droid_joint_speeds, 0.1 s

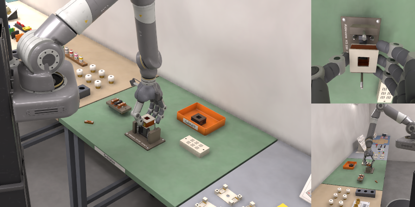R joints -19 51 9 116 -32 17 20, 464 209 98, 0 0 -100, 88 47 0, 47, tips 0 -36 176, 30 34 178, 0 35 178, -30 33 178. Torso joints 963. Base. Camera 62 -1297 1123, 24 82 -52, 97 -25 4

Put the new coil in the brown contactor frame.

[-0.03, 0.05, -0.03, 0.00, 0.01, -0.06, 0.04, 0.79, 0.000, 0.000, 0.000, 0.000, 0.000, 0.000, 0.000, 0.000, 0.000, 0.000, 0.000, 0.000, 0.000, 0.000, 0.000, 0.00]
